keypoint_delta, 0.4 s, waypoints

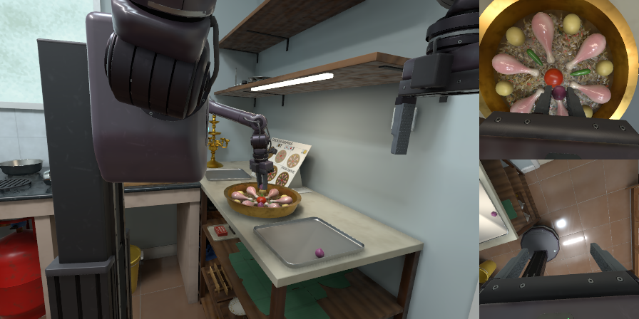R 255 36 298, 0 100 0, 16 0 -99, 110. L 117 311 1027, 12 99 9, 58 0 -81, 25. Base. Camera 410, 1 19 98, 100 -5 0

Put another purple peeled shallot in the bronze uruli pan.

R500500500 L452537555496500508494500495 B500500500
